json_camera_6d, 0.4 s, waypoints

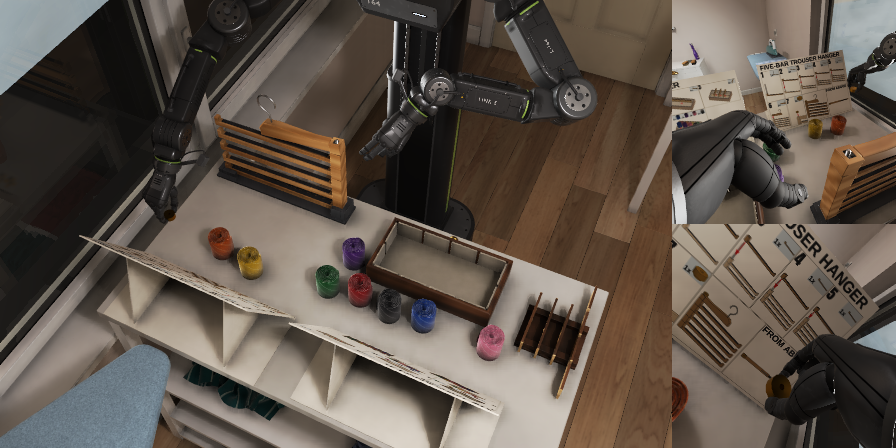R -392 -22 1682, 3 61 79, -45 72 -53, 12, tips 13 23 104, 13 57 105, 5 38 53, -8 35 47, -18 35 43. L 78 -178 1615, -48 30 83, 46 -72 53, 43, tips 12 -11 104, 19 -67 106, 6 -67 105, -8 -34 55, -18 -33 50. Base. Camera 1463, -4 -61 -79
{"right": {"position": [-0.392, -0.022, 1.682], "rotation": [0.890, 0.342, -0.301, -0.454, 0.716, -0.530], "gripper": 0.012, "thumb": [0.013, 0.023, 0.104], "index": [0.013, 0.057, 0.105], "middle": [0.005, 0.038, 0.053], "ring": [-0.008, 0.035, 0.047], "little": [-0.018, 0.035, 0.043]}, "left": {"position": [0.078, -0.178, 1.615], "rotation": [-0.750, -0.629, -0.207, 0.457, -0.718, 0.525], "gripper": 0.043, "thumb": [0.012, -0.011, 0.104], "index": [0.019, -0.067, 0.106], "middle": [0.006, -0.067, 0.105], "ring": [-0.008, -0.034, 0.055], "little": [-0.018, -0.033, 0.050]}, "base": [0.000, 0.000, 0.000]}

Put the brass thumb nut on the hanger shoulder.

{"right": {"position": [-0.393, -0.034, 1.666], "rotation": [0.890, 0.341, -0.301, -0.454, 0.716, -0.530], "gripper": 0.000, "thumb": [0.014, 0.034, 0.101], "index": [0.014, 0.046, 0.102], "middle": [0.005, 0.038, 0.053], "ring": [-0.008, 0.035, 0.048], "little": [-0.018, 0.035, 0.043]}, "left": {"position": [0.078, -0.190, 1.600], "rotation": [-0.750, -0.628, -0.208, 0.457, -0.719, 0.524], "gripper": 0.043, "thumb": [0.012, -0.011, 0.105], "index": [0.019, -0.067, 0.106], "middle": [0.006, -0.067, 0.105], "ring": [-0.008, -0.034, 0.055], "little": [-0.018, -0.033, 0.050]}, "base": [0.000, 0.000, 0.000]}
